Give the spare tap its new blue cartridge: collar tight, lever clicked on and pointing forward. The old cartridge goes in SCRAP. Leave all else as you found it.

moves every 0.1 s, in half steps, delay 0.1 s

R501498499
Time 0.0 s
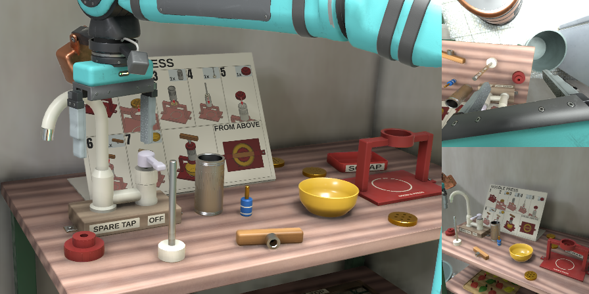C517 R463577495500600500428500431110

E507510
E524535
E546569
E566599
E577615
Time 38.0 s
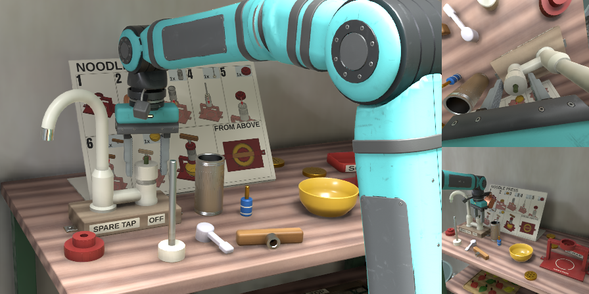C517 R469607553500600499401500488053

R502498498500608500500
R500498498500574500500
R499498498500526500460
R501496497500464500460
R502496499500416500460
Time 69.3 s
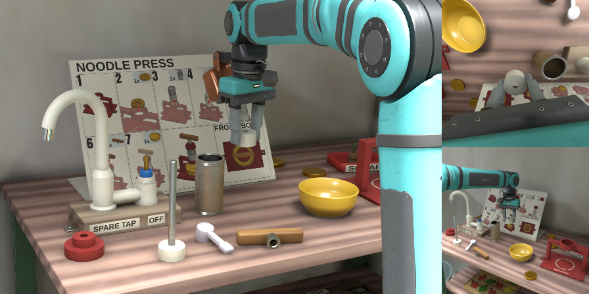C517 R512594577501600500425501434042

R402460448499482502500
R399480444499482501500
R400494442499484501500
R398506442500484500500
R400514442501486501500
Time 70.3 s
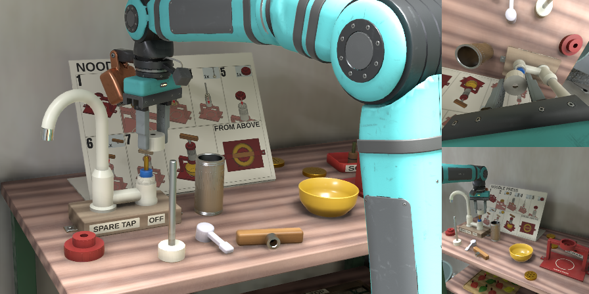C517 R471594554501600500442500419042

hold
hold
hold
hold
R502510499500488500500
R502520499500476500500
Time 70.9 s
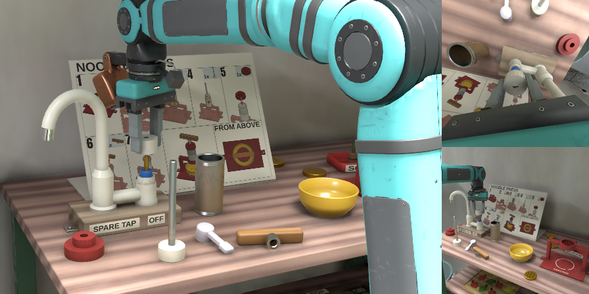C517 R469595553500600500443500418042

R502532499500466500500
R502534499500462500500
R501534497500460500500
R501530497500460500500
R501524497500462500500
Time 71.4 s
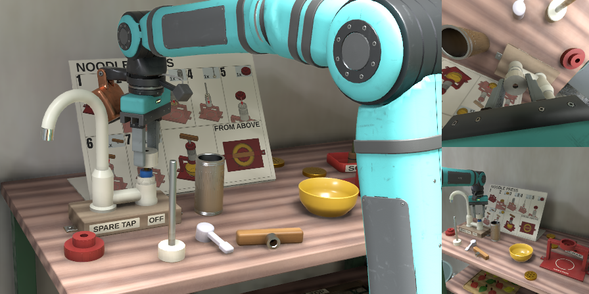C517 R469602553501600500466500406042

R502520499501466502500
R502516498500478502500
R502512498
R502506498
R502504498
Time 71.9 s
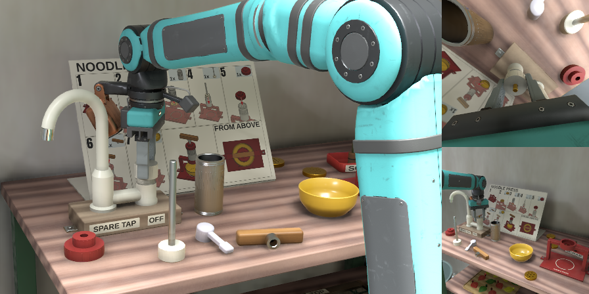C517 R469607553500600500488500401042

hold
hold
R502504498500544500500
R502502498500586500500
R502502498500614500500
R501502497500618500500
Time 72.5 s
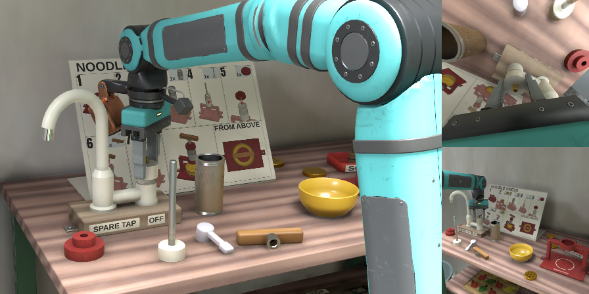C517 R469607553500600500447500415042

R502500496500618500500
R502500496500618500500
R502498497500620500500
R502498496500620500500
R501498496500618500500
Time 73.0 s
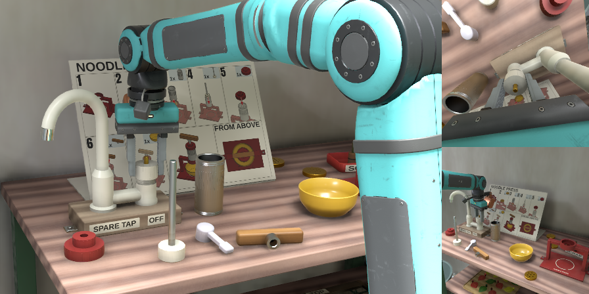C517 R469607553500600500401500487042

R502498496500612500500
R502498498500576500500
R501498497500528500511
R501498497500466500500
R501498497500418500500
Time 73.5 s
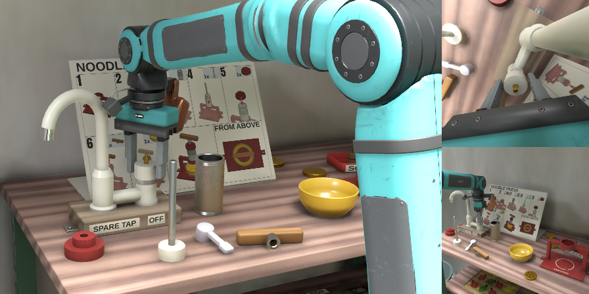C517 R469608553500600500410500543053

R501498497500392500500
R501496498500384500500
R500496498500384500500
R500496500500384500500
R500498500500384500500
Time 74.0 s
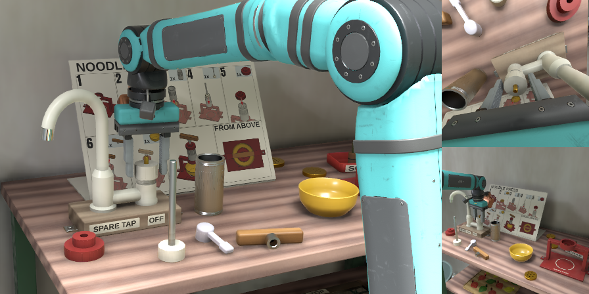C517 R469607553500600500410500457053

R501498498500384500500
R503498497500384500500
R502496499500390500500
R502496499500426500500
R499498498500474500460
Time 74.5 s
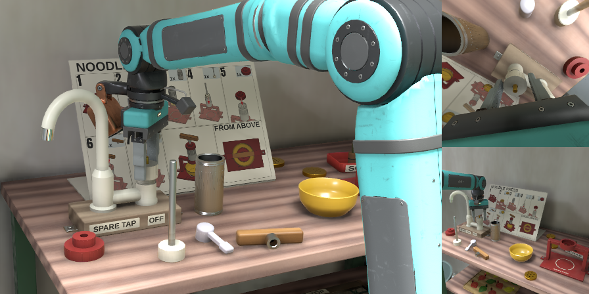C517 R469607553500600500480500402053

R500498498500536500460
R500498498500582500460
R502498498500610500490
R501498497500618500490
R501498497500618500490
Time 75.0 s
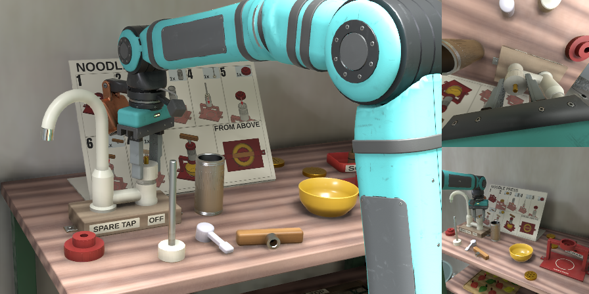C517 R469608553500600500438500421041

R501498499500616500500
R501498498500616500500
R501498498500616500500
R500498498500616500500
R502498498500610500500
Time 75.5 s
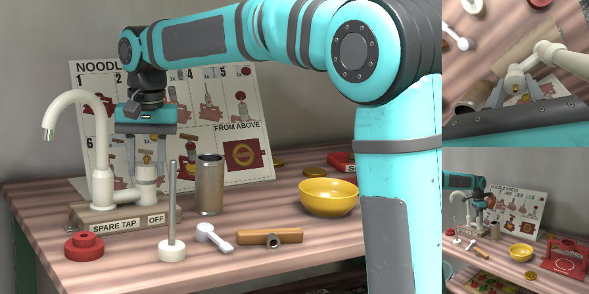C517 R469608553500600500400500506041

R502498498500574500500
R501498497500526500511
R501498497500464500500
R501498497500418500500
R502498499500390500500
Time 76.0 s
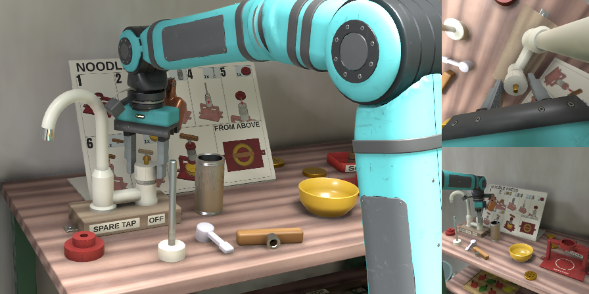C517 R469608553500600500405500532052

R502498500500384500500
R500496498500384500500
R500496498500384500500
R501496498499384502500
R501498498499384502500
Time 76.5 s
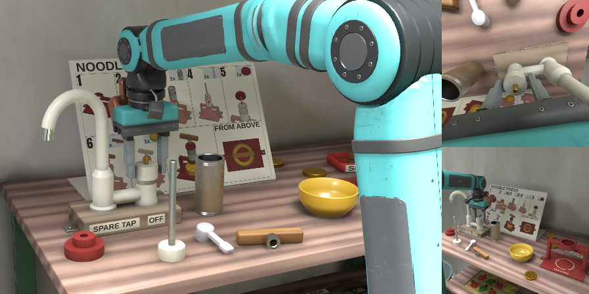C517 R469608553501600500420500441052

R501498499501384501500
R500498497501390502500
R501498497500426500500
R501498498500474500460
R500498500500536500460
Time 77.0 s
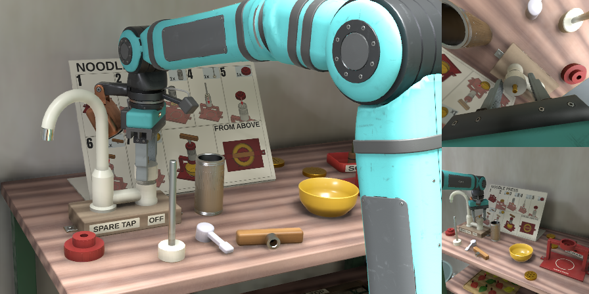C517 R469608553500600500486500401052

R500496498500582500460
R500496498500610500490
R501496497500616500490
R501496497500618500490
R501496499500618500500
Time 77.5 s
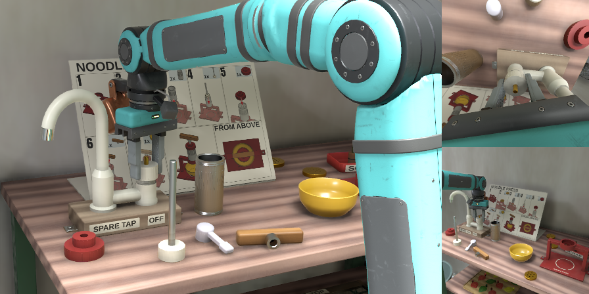C517 R469608553500600500424500435041

R501496498500618500500
R501496498500616500500
R500496498500616500500
R502496498500610500500
R502496498500574500500
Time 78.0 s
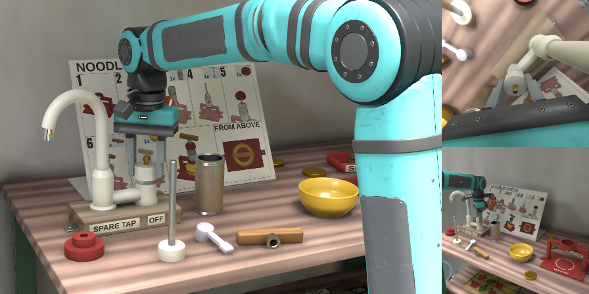C517 R469608553500600500403500525041

hold
hold
R502496499500500500500
hold
R502496499500476500511
R502496499500436500500
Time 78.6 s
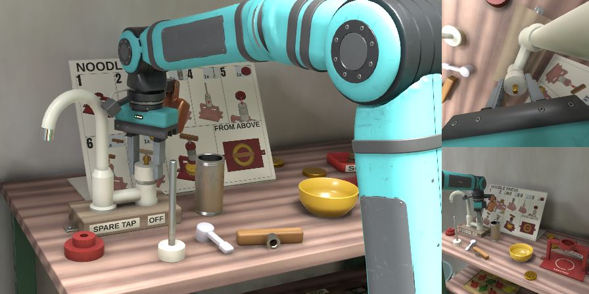C517 R469608553500600500412500547041

R502496499500400500500
R501498497500386500500
R502498498500384500500
R500498498500384500500
R500498498500382500500
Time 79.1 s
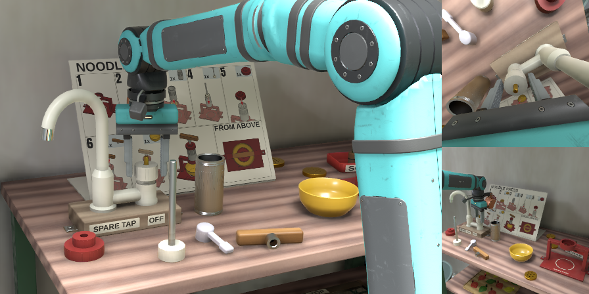C517 R469608553500600500403500476052

R501498498500382500500
R501496498500384500500
R501496499499384501500
R501498497498406501500
R501498497500448500500
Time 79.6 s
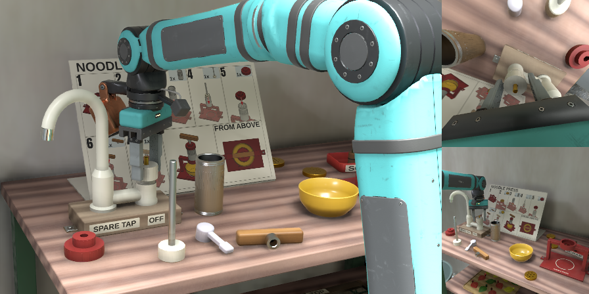C517 R469608553501600500465500406052

R500498498500506500460
R500496498500562500460
R500498500500600502460
R501498498502614501490
R501498497500618500490
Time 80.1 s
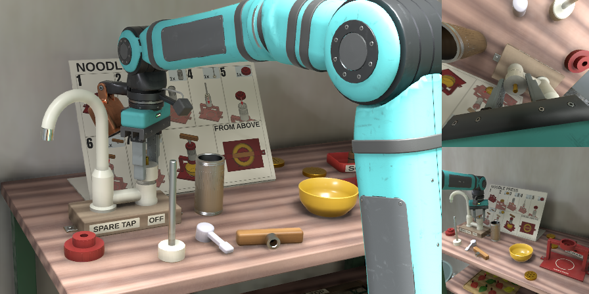C517 R469608553500600500446500416042

R500498497500618500490
R501498498503618500500
R501498498500616500500
R501498498500616500500
R502498498500616498500
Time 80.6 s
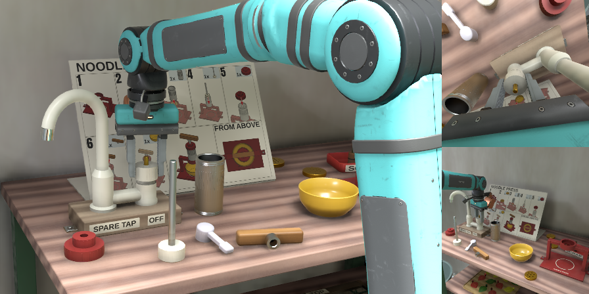C517 R469608553500600500401500487042

R502498498502594500500
R501498498502552499500
R501498497500494500511
R501498497500438500500
R502498499502402499500
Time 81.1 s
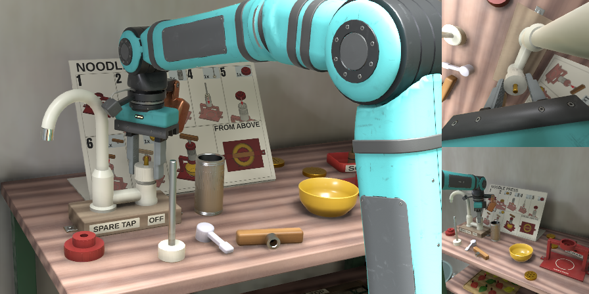C517 R469608553500600500410500543053

R502498499502386499500
R502496498500384500500
R500496498500382500500
R500498498500384500500
R501498498500384500500
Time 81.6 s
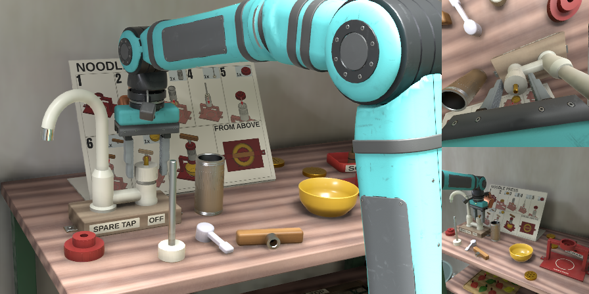C517 R469608553500600500410500457053

R501498498500384500500
R501498499500382500500
R501498497500406500500
R499496498500448500500
R500496498500506500460
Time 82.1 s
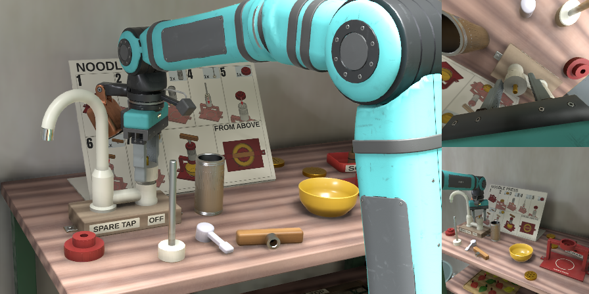C517 R469608553501600500480500402053

R500498500500562500460
R502498498500600500460
R501498498501614502490
R501498497501618502490
R500498497500618500490
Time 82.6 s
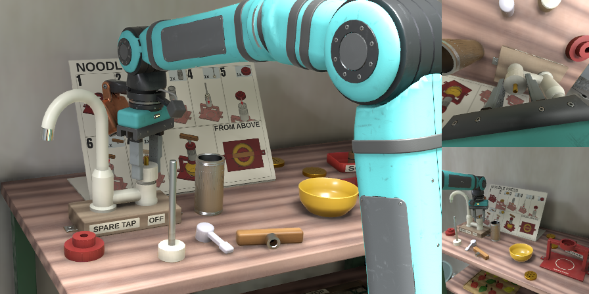C517 R469608553500600500438500421041

R501498498500616500500
R501498498500616500500
R501498498502616501500
R502498498502616500500
R502498498500594500500
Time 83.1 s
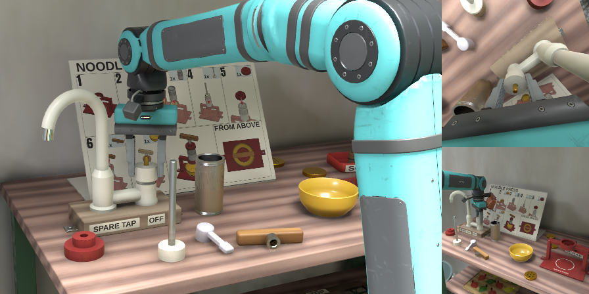C517 R469608553500600500400500506041

R501498498500554500500
R501498497502496499511
R501498497500438500500
R501498497500400500500
R501498497500384500500
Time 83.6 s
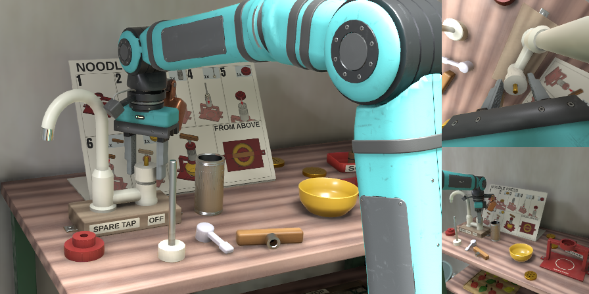C517 R469608553500600500405500532052

R502498498500382500500
R502498498500384500500
R500498500500384502500
R500498500499384502500
R501498498502384501500
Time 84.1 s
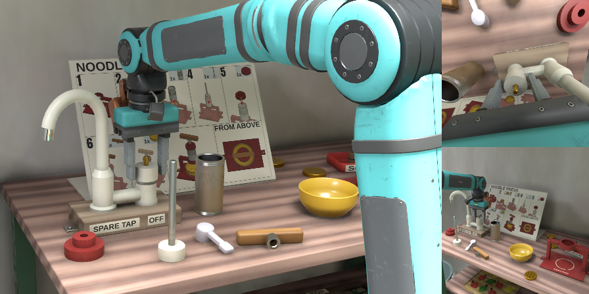C517 R469608553501600500420500441052

R501496499501384501500
R501496497500406500500
R499498498500448500500
R500498498500482500500
hold
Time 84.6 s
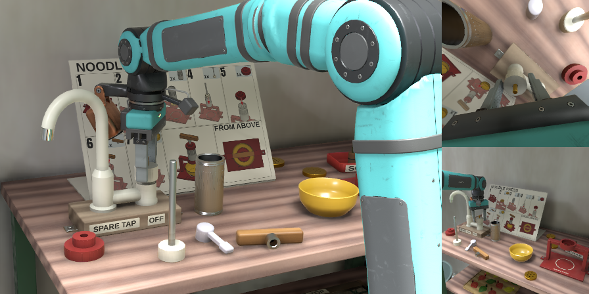C517 R469608553500600500487500401052

hold
R502498498500544500460
R502498498500586500460
R502498498500614500460
R501498497500616500490
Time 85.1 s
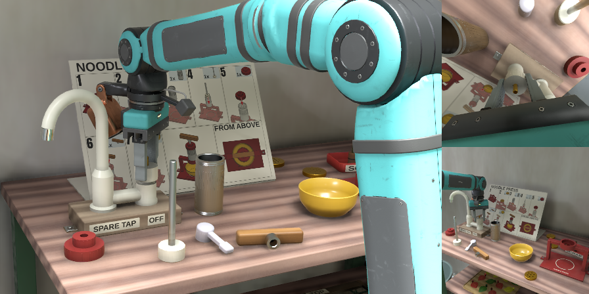C517 R469608553500600500463500407042

R501498497500616500490
R501498499500616500490
R501498498500618500500
R501498498500618500500
R500498498500616500500
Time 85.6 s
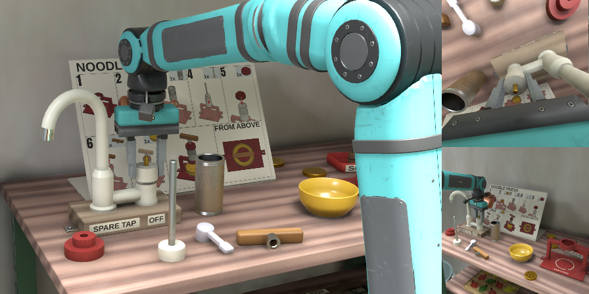C517 R469608553500600500401500487042

R502498498500610500500
R502498498500574500500
R501498497500526500511
R502498499500464500500
R502498499500416500500
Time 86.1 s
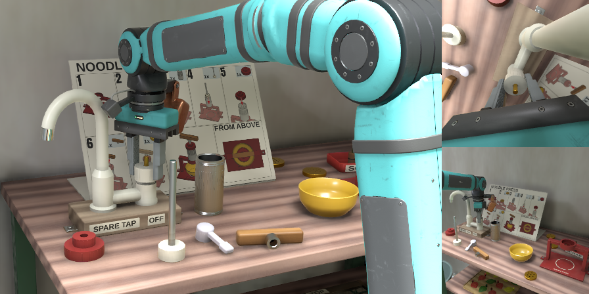C517 R469608553500600500410500544053

R501498497500390500500
R501498498500384500500
R500498498500384500500
R500498498500384500500
R501498498500384500500
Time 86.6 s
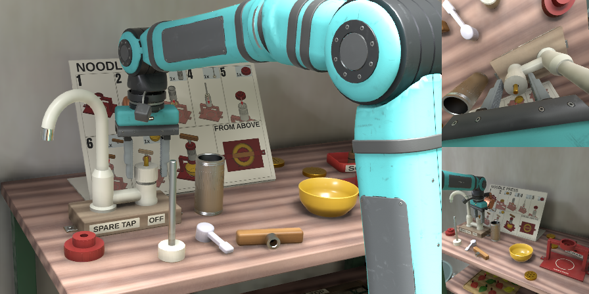C517 R469608553500600500406500466053

R501496498500384500500
R501496499500384500500
R502496499500390500500
R501498497500426500500
R499498498501474502460
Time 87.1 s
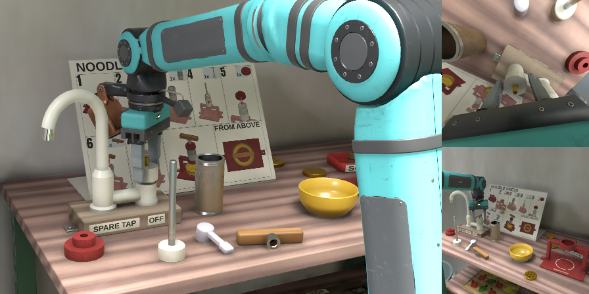C517 R469608553501600500473500404053

R500498498500536502460
R502498498500582500460
R502498498500610500490
R501498497500618500490
R501498497501618502490
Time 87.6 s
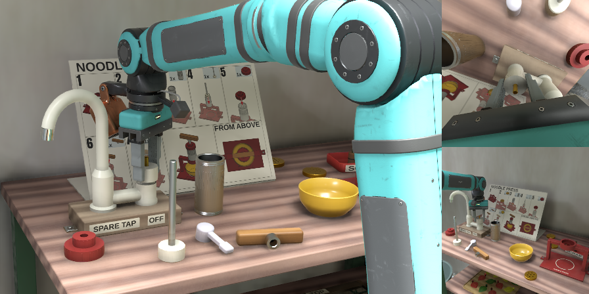C517 R469608553501600500446500416041

R500498497500616500500
R501498498500616500500
R501498498500616500500
R500498498502616500500
R502498498502610500500
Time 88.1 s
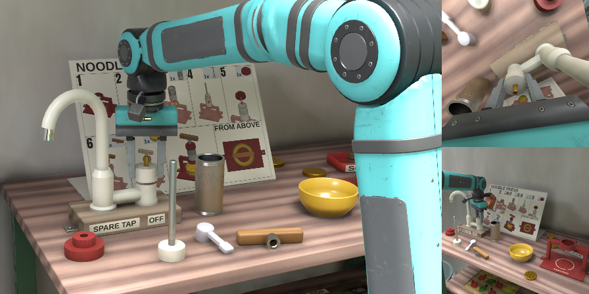C517 R469609553500600500400500497041

R502498498500574500500
R501498497500526500511
R502498499500464500500
R502498499500418500500
R502498499500392500500
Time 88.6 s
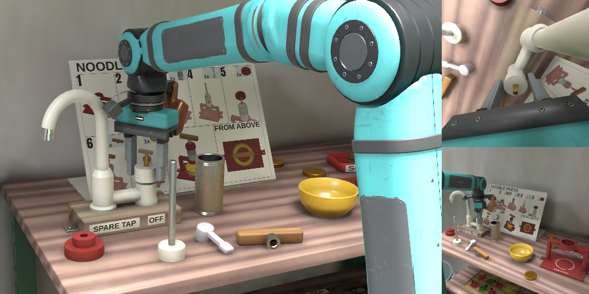C517 R469609553500600499408500539052

R500498498500384500500
R500496498502382502500
R500496498502382502500
R501496498500384500500
R501498498500384500500
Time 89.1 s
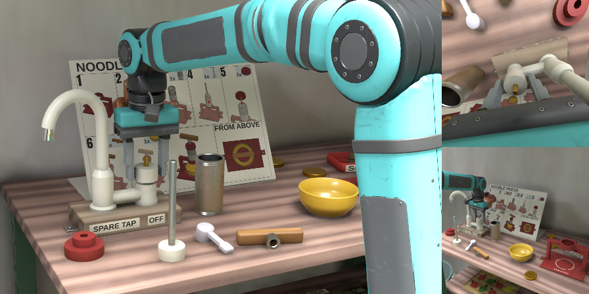C517 R469609553500600500414500448052

R501498499500384500500
R502498499500390500500
R501498497500426500500
R499498498500474500460
R502498498500536500460
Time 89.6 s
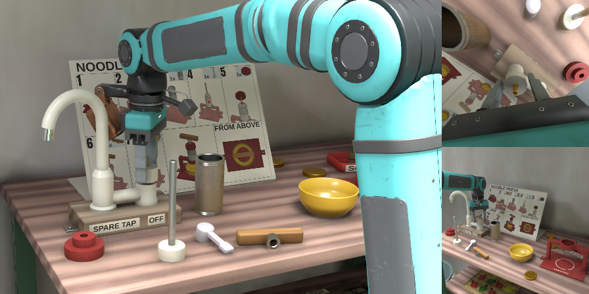C517 R469609553500600500485500401052

R502498498500584500460
R502498498500610500490
R501498497500616500490
R501498497500618500490
R501498499500618500500
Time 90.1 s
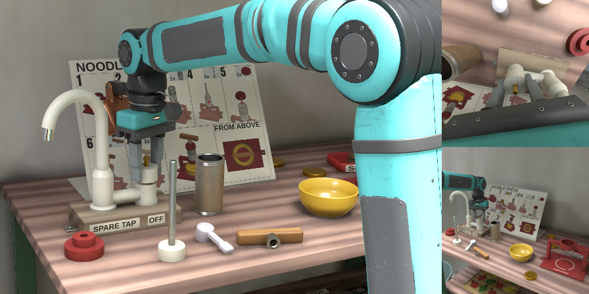C517 R469609553500600500431500428042

R501498498500616500500
R501498498500616500500
R500498498500616500500
R502498498500610500500
R502498498500574500500
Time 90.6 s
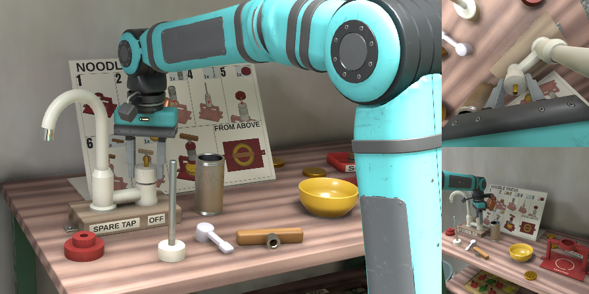C517 R469609553500600500401500516042

R501498497500534500500
hold
hold
hold
R502498499500456500511
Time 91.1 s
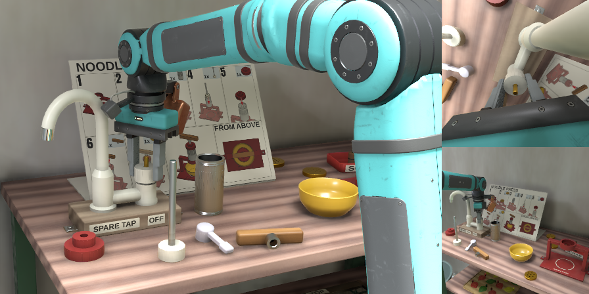C517 R469609553500600500412500547042

R502498499500414500500
R501498497500386500500
R501496498500384500500
R502496498500384500500
R500496498500384502500
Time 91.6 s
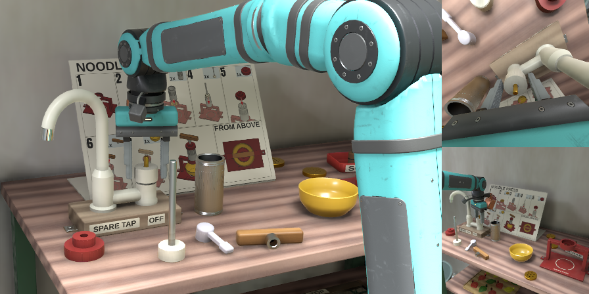C517 R469609553501600500403501476053

R501498498499382502500
R501498498500382500500
R501498499500384500500
R500498497500392500500
R501498497500426500500
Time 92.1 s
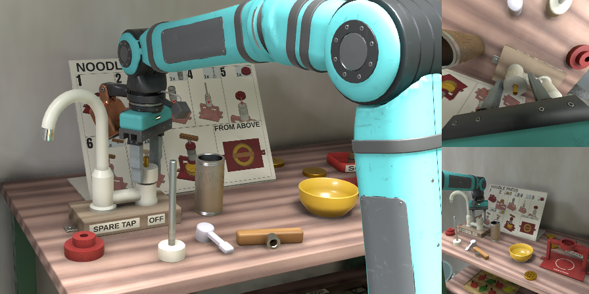C517 R469609553501600500465500406053

R499498498500474500460
R500498500500536502460
R500498500500584502460
R502498498500610500490
R501498497500616500490
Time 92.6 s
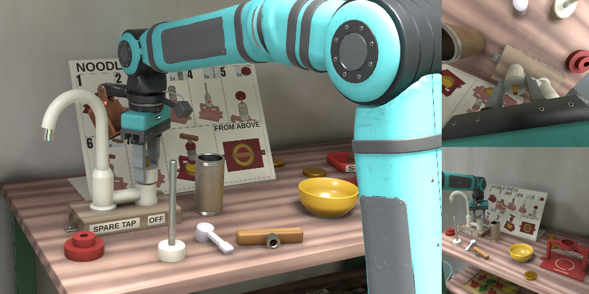C517 R469609553500600500455500411042

R501498497501618502490
R501498499501618501500
R501498498500616500500
R501498498502616501500
R500498498502616500500
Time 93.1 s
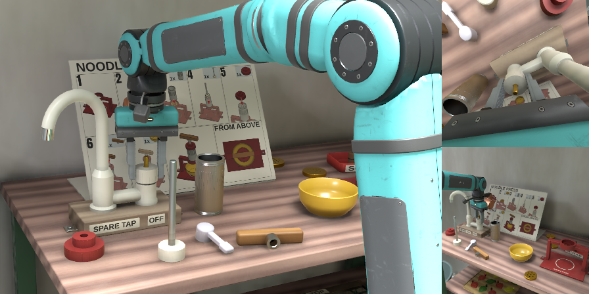C517 R469609553500600500401500487042

R502498498500610500500
R502498498502574500500
R501498497502526499511
R501498497502464499500
R502498499502416499500
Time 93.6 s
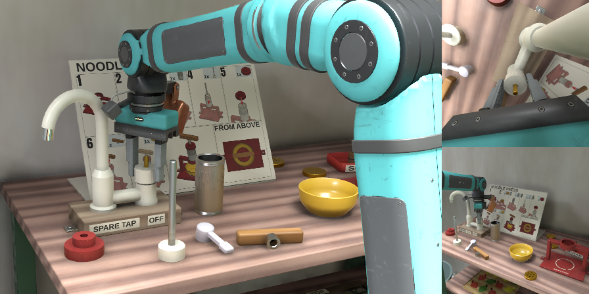C517 R469609553500600500410500544053

R502498499500390500500
R502498500500384500500
R500496498500384500500
R500496498500384500500
R501498498500384500500
